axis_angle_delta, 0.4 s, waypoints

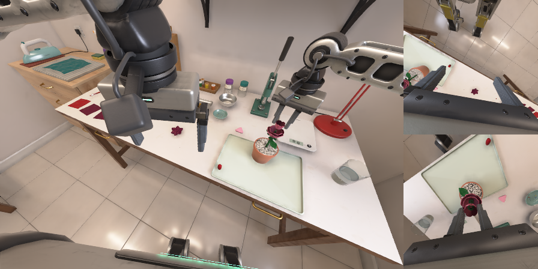R 471 -214 999, -1 0 -100, 56 83 0, 29. L 265 89 1111, 0 0 -100, 0 100 0, 110. Base. Camera 118 10 1307, 65 8 -75, 12 -99 0

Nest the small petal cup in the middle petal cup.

right position: 0.1 0.0 -0.5; rotation: 0.20 -0.84 0.50 0.7; gripper: 2.7
left position: 0.0 0.1 0.0
base: 0.0 0.0 0.0
